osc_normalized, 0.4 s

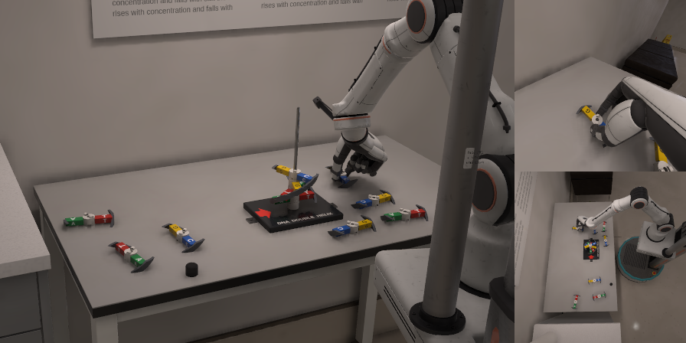R 780 80 23, 36 22 -91, 53 -85 0, 8, tips 21 44 176, 22 86 178, 9 62 100, -14 57 89, -30 56 80. Camera -1015 623 794, 91 -16 -38, -16 -99 3

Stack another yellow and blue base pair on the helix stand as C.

[-0.062, 0.062, 0.311, -0.002, 0.001, 0.118, 1.00, 0.000, 0.000, 0.000, 0.000, 0.000, 0.000, 0.001, 0.000, -0.031, 0.002, 0.006, -0.031, -0.003, 0.006, -0.024]
